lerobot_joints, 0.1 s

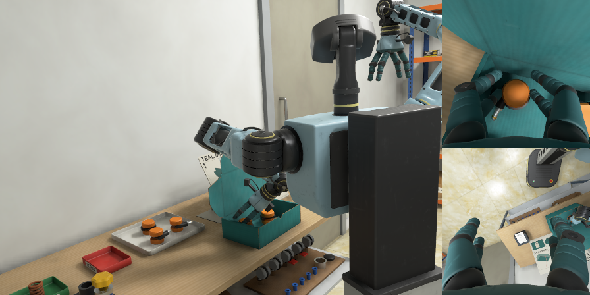R joints 21 142 9 91 -35 115 98, 284 -381 540, 0 0 -100, 0 100 0, 112, tips 19 -66 131, 19 66 131, -19 66 131, -19 -66 131. L joints 96 9 -128 104 -124 88 55, 478 115 69, 54 46 -70, 64 -77 0, 44, tips 19 30 131, 19 -30 131, -19 -31 131, -19 30 132. Torso joints 709. Base. Camera -727 651 607, 91 -36 -20, -38 -92 -7
{"right_j1.pos": 21.3, "right_j2.pos": 141.7, "right_j3.pos": 8.7, "right_j4.pos": 91.3, "right_j5.pos": -34.8, "right_j6.pos": 115.4, "right_j7.pos": 98.4, "right_grip.pos": 100, "right_thumb_x.pos": 18.6, "right_thumb_y.pos": -65.8, "right_thumb_z.pos": 131.2, "right_index_x.pos": 18.6, "right_index_y.pos": 65.7, "right_index_z.pos": 131.2, "right_middle_x.pos": -18.6, "right_middle_y.pos": 65.7, "right_middle_z.pos": 131.2, "right_ring_x.pos": -18.6, "right_ring_y.pos": -65.7, "right_ring_z.pos": 131.2, "left_j1.pos": 96.4, "left_j2.pos": 9.3, "left_j3.pos": -128.0, "left_j4.pos": 104.4, "left_j5.pos": -124.0, "left_j6.pos": 88.0, "left_j7.pos": 55.2, "left_grip.pos": 40, "left_thumb_x.pos": 18.6, "left_thumb_y.pos": 30.5, "left_thumb_z.pos": 131.1, "left_index_x.pos": 18.6, "left_index_y.pos": -29.9, "left_index_z.pos": 131.3, "left_middle_x.pos": -18.6, "left_middle_y.pos": -30.7, "left_middle_z.pos": 131.3, "left_ring_x.pos": -18.6, "left_ring_y.pos": 30.4, "left_ring_z.pos": 131.6, "t1.pos": 708.8, "forward.pos": 0.0, "left.pos": 0.0, "turn_left.pos": 0.0}

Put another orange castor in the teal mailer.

{"right_j1.pos": 21.3, "right_j2.pos": 141.7, "right_j3.pos": 8.7, "right_j4.pos": 91.3, "right_j5.pos": -34.8, "right_j6.pos": 115.4, "right_j7.pos": 98.4, "right_grip.pos": 100, "right_thumb_x.pos": 18.6, "right_thumb_y.pos": -65.8, "right_thumb_z.pos": 131.2, "right_index_x.pos": 18.6, "right_index_y.pos": 65.7, "right_index_z.pos": 131.2, "right_middle_x.pos": -18.6, "right_middle_y.pos": 65.7, "right_middle_z.pos": 131.2, "right_ring_x.pos": -18.6, "right_ring_y.pos": -65.7, "right_ring_z.pos": 131.2, "left_j1.pos": 95.6, "left_j2.pos": 9.0, "left_j3.pos": -128.4, "left_j4.pos": 103.7, "left_j5.pos": -124.6, "left_j6.pos": 87.4, "left_j7.pos": 55.5, "left_grip.pos": 53, "left_thumb_x.pos": 18.6, "left_thumb_y.pos": 37.4, "left_thumb_z.pos": 131.1, "left_index_x.pos": 18.6, "left_index_y.pos": -38.0, "left_index_z.pos": 131.3, "left_middle_x.pos": -18.6, "left_middle_y.pos": -26.7, "left_middle_z.pos": 130.3, "left_ring_x.pos": -18.6, "left_ring_y.pos": 27.4, "left_ring_z.pos": 129.6, "t1.pos": 708.9, "forward.pos": 0.1, "left.pos": 0.0, "turn_left.pos": 0.0}
